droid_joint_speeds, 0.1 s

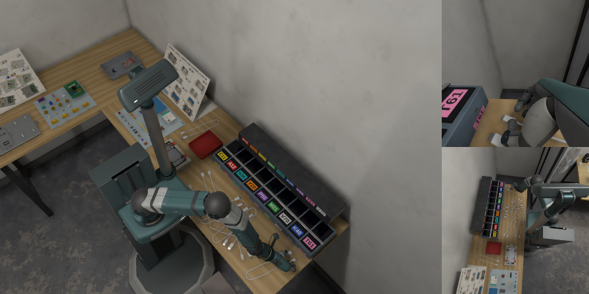R joints -36 61 100 -29 65, 559 404 25, 3 69 -72, 97 -20 -16, 8, tips 18 31 106, 18 63 107, 6 43 74. Torso joints 711. Base. Camera 794 -141 1703, -46 34 -82, 63 78 -3

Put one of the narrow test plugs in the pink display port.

[-0.01, 0.16, -0.21, 0.07, -0.02, 0.95, 0.003, 0.037, -0.031, 0.002, -0.058, -0.031, 0.000, 0.000, -0.016, 0.000, 0.000, 0.000, 0.00]
